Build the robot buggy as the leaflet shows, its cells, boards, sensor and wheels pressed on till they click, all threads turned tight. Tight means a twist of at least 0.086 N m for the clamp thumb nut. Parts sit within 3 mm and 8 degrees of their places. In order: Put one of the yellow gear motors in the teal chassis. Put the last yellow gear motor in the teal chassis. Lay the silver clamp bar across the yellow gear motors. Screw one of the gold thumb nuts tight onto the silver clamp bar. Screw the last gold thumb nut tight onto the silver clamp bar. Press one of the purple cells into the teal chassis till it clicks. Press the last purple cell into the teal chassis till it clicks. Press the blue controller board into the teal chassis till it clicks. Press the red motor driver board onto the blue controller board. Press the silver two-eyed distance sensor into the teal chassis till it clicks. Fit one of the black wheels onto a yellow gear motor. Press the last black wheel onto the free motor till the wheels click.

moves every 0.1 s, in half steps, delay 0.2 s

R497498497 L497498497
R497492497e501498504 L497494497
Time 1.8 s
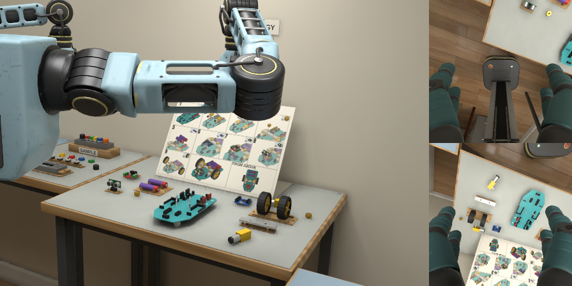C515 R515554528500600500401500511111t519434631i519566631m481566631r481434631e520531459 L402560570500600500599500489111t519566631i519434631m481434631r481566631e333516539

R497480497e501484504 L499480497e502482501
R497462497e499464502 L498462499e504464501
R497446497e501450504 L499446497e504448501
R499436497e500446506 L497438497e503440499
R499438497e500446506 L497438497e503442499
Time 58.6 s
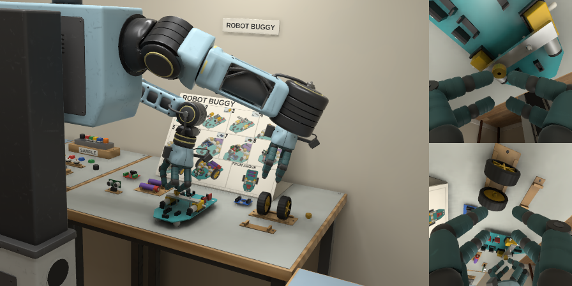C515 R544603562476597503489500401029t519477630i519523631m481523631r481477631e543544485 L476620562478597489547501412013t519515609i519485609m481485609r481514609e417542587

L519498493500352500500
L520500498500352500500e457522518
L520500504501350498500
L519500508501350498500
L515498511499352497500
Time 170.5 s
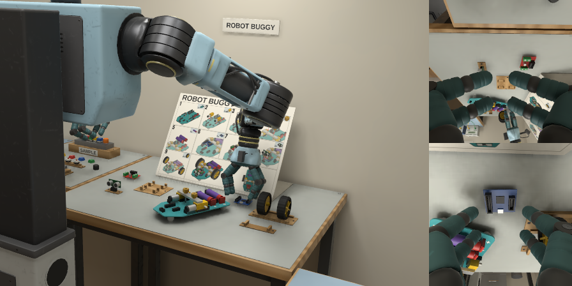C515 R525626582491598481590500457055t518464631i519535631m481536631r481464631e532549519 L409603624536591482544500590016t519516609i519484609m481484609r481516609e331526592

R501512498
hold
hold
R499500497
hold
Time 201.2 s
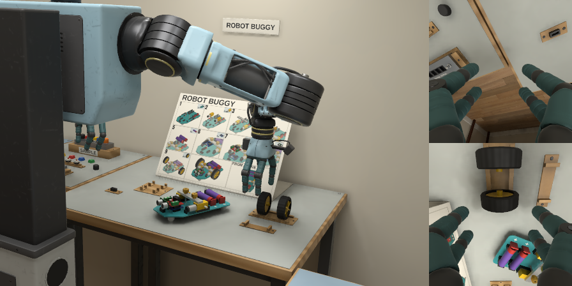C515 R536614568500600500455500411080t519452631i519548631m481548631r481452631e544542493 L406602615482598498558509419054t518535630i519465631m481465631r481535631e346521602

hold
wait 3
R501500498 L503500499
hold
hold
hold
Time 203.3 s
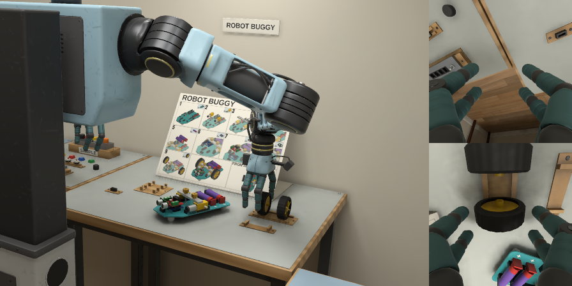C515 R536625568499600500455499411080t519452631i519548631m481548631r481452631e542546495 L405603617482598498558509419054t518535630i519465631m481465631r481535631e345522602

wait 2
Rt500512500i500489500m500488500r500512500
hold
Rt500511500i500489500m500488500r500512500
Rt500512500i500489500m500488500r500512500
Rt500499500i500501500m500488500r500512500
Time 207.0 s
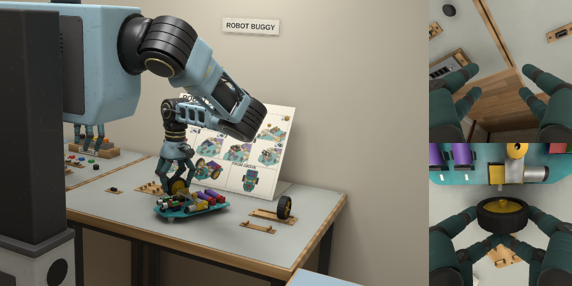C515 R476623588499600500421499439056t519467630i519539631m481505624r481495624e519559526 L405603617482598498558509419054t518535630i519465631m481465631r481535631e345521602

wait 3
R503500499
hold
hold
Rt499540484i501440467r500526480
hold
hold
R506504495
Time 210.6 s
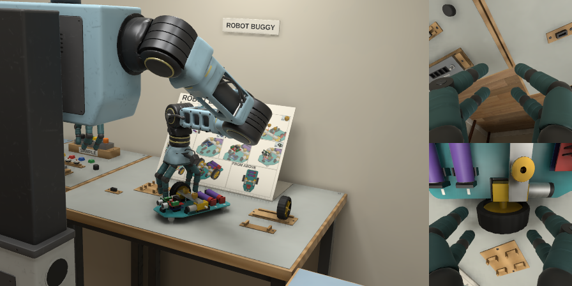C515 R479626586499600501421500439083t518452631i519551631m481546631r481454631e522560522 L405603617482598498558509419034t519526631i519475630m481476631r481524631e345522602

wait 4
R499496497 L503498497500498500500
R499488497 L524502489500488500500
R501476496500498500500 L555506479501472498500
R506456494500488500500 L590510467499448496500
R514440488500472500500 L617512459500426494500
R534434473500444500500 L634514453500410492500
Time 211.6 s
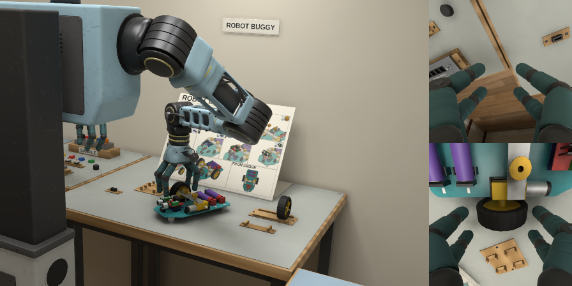C515 R479624586499600501421500439080t519452631i519548631m481548631r481452631e522559522 L408604615482598497563509423038t519527631i519473631m481473631r481527631e348522603

R553438456500420500500 L639516451502400492500
R568454443500402500500 L637516448505394491500e600528510
R572470436498396499500 L635514448505392491500e595522504
R572486436498392499500 L635514448507392492500
R569494440498392499500 L635516449506394494500
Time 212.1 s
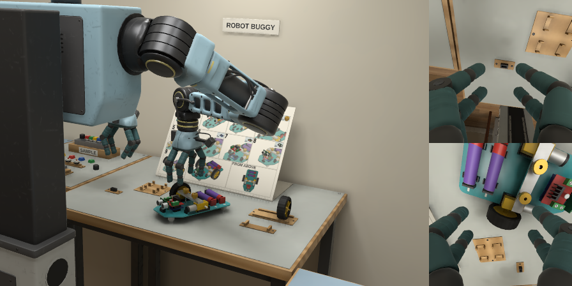C515 R486613580499600501451500413080t519452631i519548631m481548631r481452631e531552517 L435607607491599490596506474038t519527631i519473631m481473631r481527631e367528607

R568498443500392500500 L632518451506404494500
R566500447500392500500 L622520456506416495500
R567498452501392498500 L600522462506438495500
R568498456501392498500 L576524471505456497500
R569498460499392497500 L543518482503476497500
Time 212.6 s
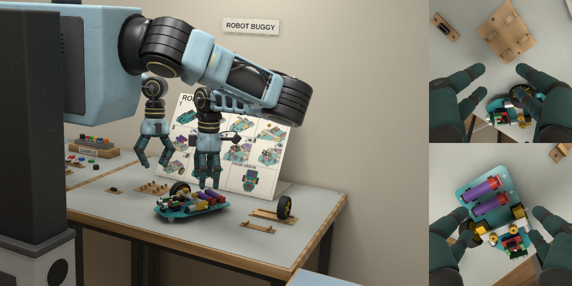C515 R501611568499600500526500404080t519452631i519548631m481548631r481452631e541544503 L462611597501600491590503544038t519527631i519473631m481473631r481527631e388533605

R569500465499392497500
R570498471500392500500
R572498476500392500500
R577498482500392500500
R580500485500392500500
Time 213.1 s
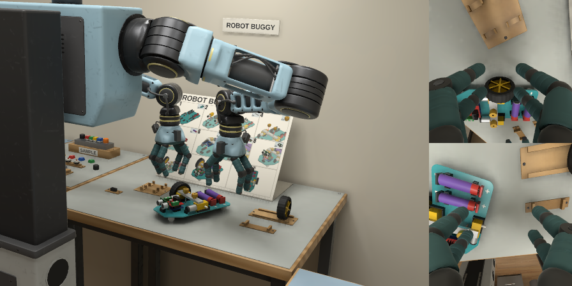C515 R514611560500600500582500443080t519452631i519548631m481548631r481452631e546537492 L473614593504600494579501561038t519527631i519473631m481473631r481527631e397536601

R582498492501392498500e506476481
R585498495501392498500
R589498498501392498500 L498498499
R592498499500392500500
R595500498500396500500
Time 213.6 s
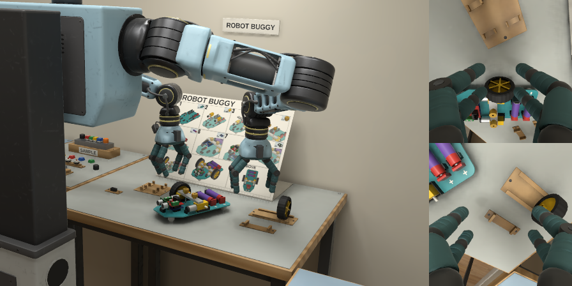C515 R533611557500600500597500524080t519452631i519548631m481548631r481452631e547532486 L473614593504600494579500561038t519527631i519473631m481473631r481527631e397536601

R594502500500404500500
R582510498501422498500
R565514499501442498500
R540512498501466498500
hold
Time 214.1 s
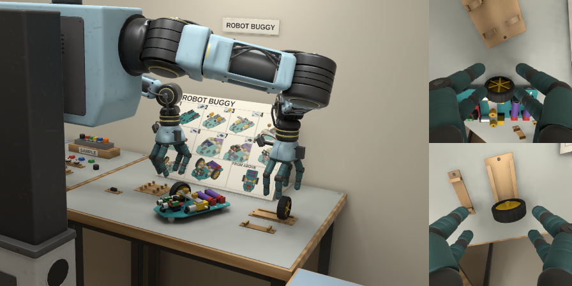C515 R552612557499600500558501582080t519452631i519548631m481548631r481452631e547531485 L473614593504600494579500561038t519527631i519473631m481473631r481527631e397536601

hold
hold
hold
R498498499
hold
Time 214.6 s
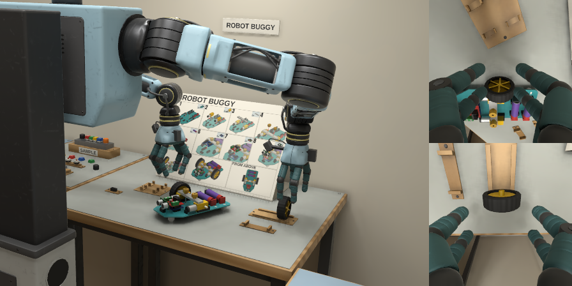C515 R558614557500600500545500589080t519452631i519548631m481548631r481452631e547531486 L473614593504600494579500561038t519527631i519473631m481473631r481527631e397536601

L496500499
L496500501
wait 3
R497514501
R497532503500498500500
R495548503
R495552503
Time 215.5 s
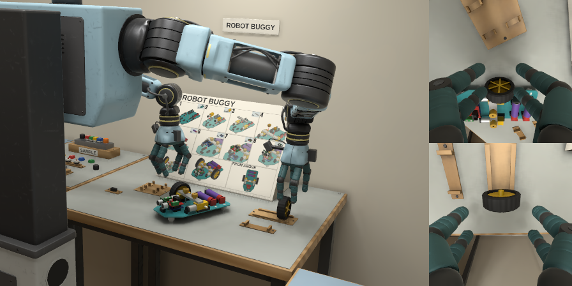C515 R558614557500600500545500589080t519452631i519548631m481548631r481452631e547531486 L473614593504600494579500561038t519527631i519473631m481473631r481527631e397536602

R496546499
R496534499
R497520497
hold
hold
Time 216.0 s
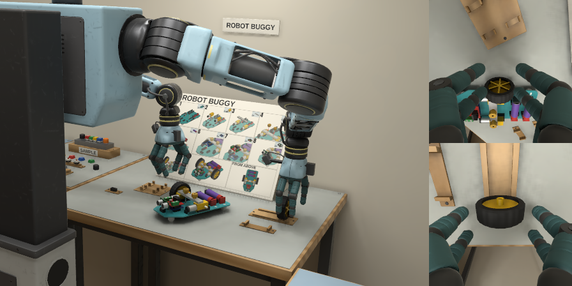C515 R558624557500600500544501590080t519452631i519548631m481548631r481452631e546535489 L473614593504600494579500561038t519527631i519473631m481473631r481527631e397536602

hold
hold
hold
hold
R496496501
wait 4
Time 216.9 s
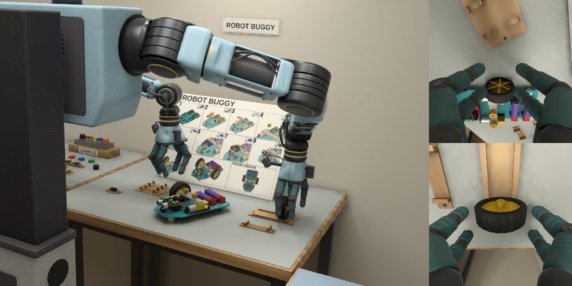C515 R558625557500600500544500590080t519452631i519548631m481548631r481452631e546536489 L473614593504600494579500561038t519527631i519473631m481473631r481527631e397536602

Rt500513500i500488500m500488500r500512500
hold
R496498499t500512500i500488500m500488500r500512500
Rt500512500i500488500m500488500r500512500
Rt500499500i500501500m500488500r500512500
Ri500501500m500488500r500512500
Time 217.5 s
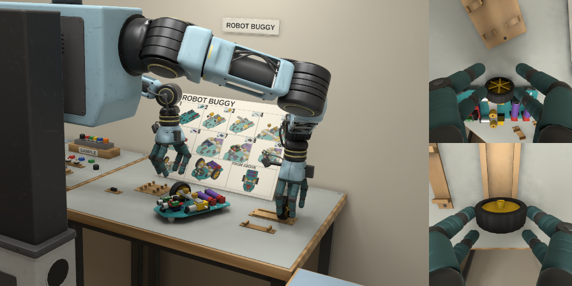C515 R557625558500600500544500590060t519462631i519539631m481538631r481462631e546536489 L473614593504600494579500561038t519527631i519473631m481473631r481527631e397536602

Rt500507499i500489499m500491498r500509498
Rt500524494i500465491m500473489r500527489
R498498499t500537487i500447477m500459475r500542475
Rt500540485i500444472m500460473r500540473
R498492499t500542483i500441468m500473481r500527481 L497502497
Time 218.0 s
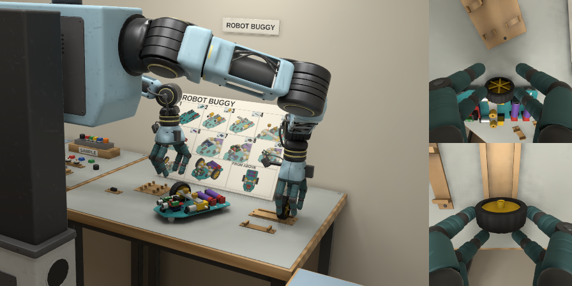C515 R557625558500600500544500590059t519463631i519539631m481524630r481476631e546536489 L473614593504600494579500561038t519527631i519473631m481473631r481527631e397536601

R498482499m500475483r500525483 L499506496
R488470498500502500500 L500514494
R473460494500504500500r500525482 L500522492
R443458487500510500500 L501526490
R408466480500520500500 L501528490502498501500
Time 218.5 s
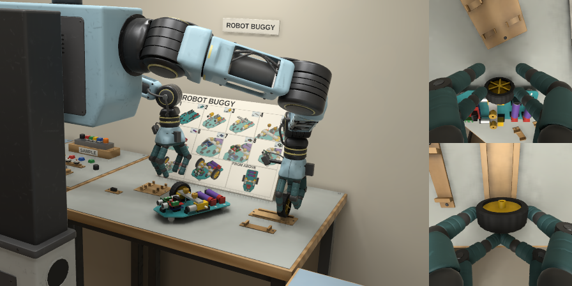C515 R557623558500600500544500590055t519466630i519538631m481505623r481495624e546535489 L473615593504600494579500561038t519527631i519473631m481473631r481527631e397536601

R380476476500528500500 L502528492
R364488473499534502500 L502530492
R358496471499538502500 L502528492
R356500470499540502500e498508508 L502528492
R362506472499538502500 L502524492
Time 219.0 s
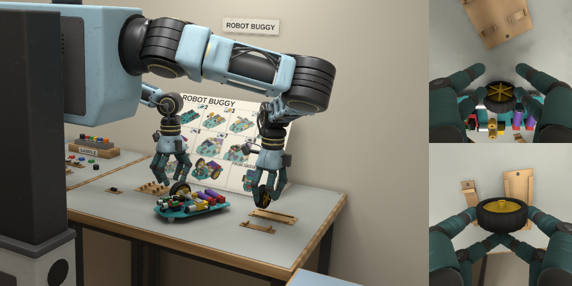C515 R539617554501600500557499582055t519466630i519538631m481505624r481495624e547533483 L474621591504600494579500561038t519527631i519473631m481473631r481527631e400540599

R370514474499534502500 L500520494
R393526480499526502500 L499512496
R423538485500518500500 L499506497
R455536490500512500500
R476524495
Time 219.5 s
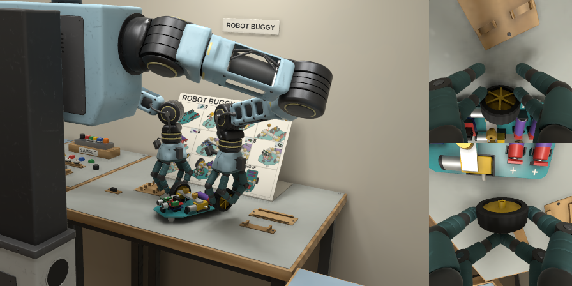C515 R514618549500600500575500567055t519466630i519538631m481505624r481495624e546536486 L474626590504600495579500561038t519527631i519473631m481473631r481527631e401542597

hold
hold
hold
hold
R497504497
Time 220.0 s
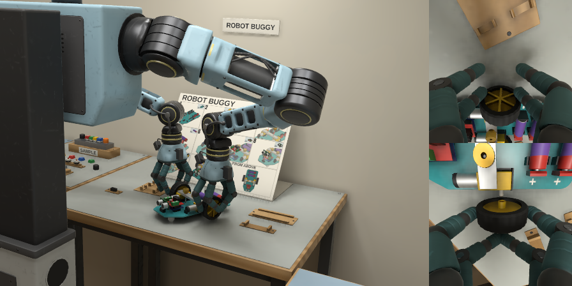C515 R507624548500600500579500561055t519466630i519538631m481505624r481495624e545540489 L475626590504600495579500561038t519527631i519473631m481473631r481527631e402542597

R497510497 L499500497
R494512500 L501500496
R493508502 L502498494
R492502504
R492500504 L499498496
R492498506
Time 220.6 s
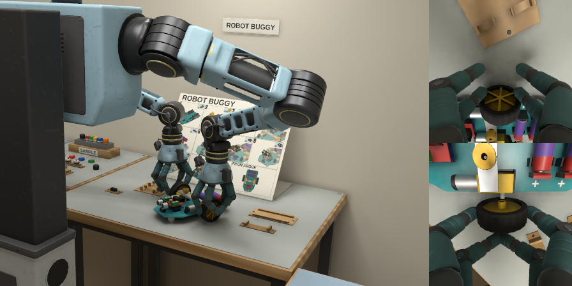C515 R506626548500600500579500561055t519466630i519538631m481505624r481495624e545540489 L475627589504600495579500561038t519527631i519473631m481473631r481527631e402542597

R492498506
R492498506 L499500496
R491498508
R491498510 L502498492
R491500510 L505498491
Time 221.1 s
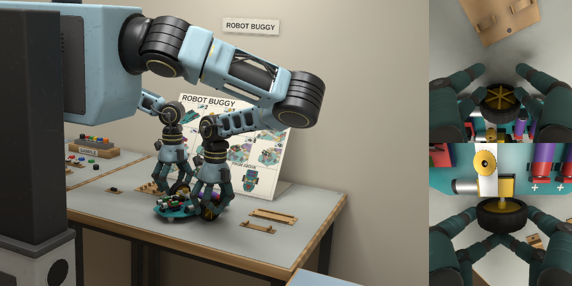C515 R505626549500600500579500561055t519466630i519538631m481505624r481495624e544541491 L475627589504600495579500561038t519527631i519473631m481473631r481527631e402542597

R488498511 L506498487
R488498513501500503500 L509498486
R485498516 L510498482
R484498518 L512498481
hold
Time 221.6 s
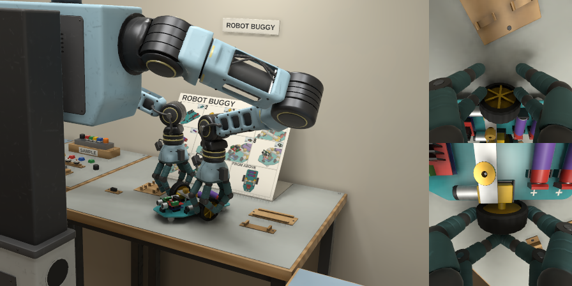C515 R504626550500600499579500561055t518466630i519538631m481505624r481495624e544542492 L476627588503600495579500561038t519527631i519473631m481473631r481527631e403542596

R485498516
hold
L510500480497500497500
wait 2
R492498504t501522495i500465491m500486492r500514492 L503498490t500506500i500494500m500494500r500508500
R500498494t501500500i500499500m500501500r500501500 L496498501m500493500r500510500
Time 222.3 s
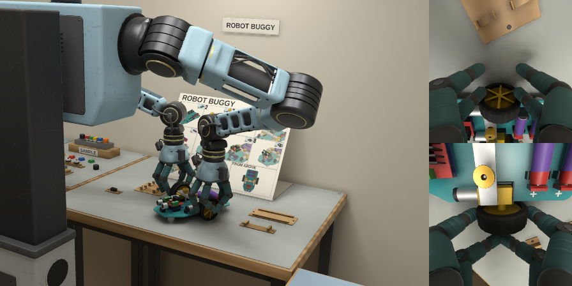C515 R504626551500600499580501560055t517466630i519538631m481505624r481495624e544542493 L476627588503600496579500561038t519527631i519473631m481472631r481527631e403542596

R500498492502498501500t500498500i500502500m500502500r500498500 L492498506m500492500r500510500
R500498494t500496500i500504500m500504500r500496500 L489498509m500491500r500511500
Rt500490500i500509500m500517503r500482503 L486494512m500492500
Rt500482500i500518499m500533506r500466506 L483488516m500498500r500499500
Rt501489501i500513500m500533506r500467506 L486468512m500502500r500496500
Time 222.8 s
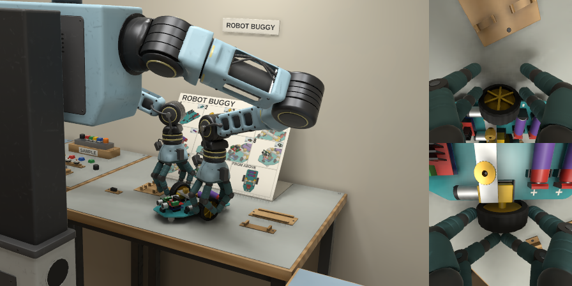C515 R504626550499600500579500561063t517463630i519542631m481509624r481492625e544542492 L475626589504600494579500561049t519533631i519467631m481465631r481536631e402542597

R498498499t501498500i500504499m500525503r500475503 L489444509
R498488499t501503500i500495500m500514501r500486501 L486412506m500503500
R499476497i500492500m500507500 L474390509
R499458497m500504500r500496500 L449388518
R498442499 L420404528
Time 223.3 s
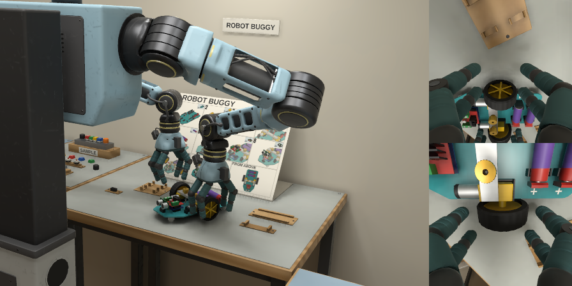C515 R504625550499600500579500561083t518452631i519552631m481544631r481456631e544541491 L473616591504600495579500561049t519533631i519467631m481466631r481534631e398538600

R503420503 L393434536
R511402505r500499500 L376462541
R531400514 L369484545
R552410520 L364494546
R573440529 L364498548
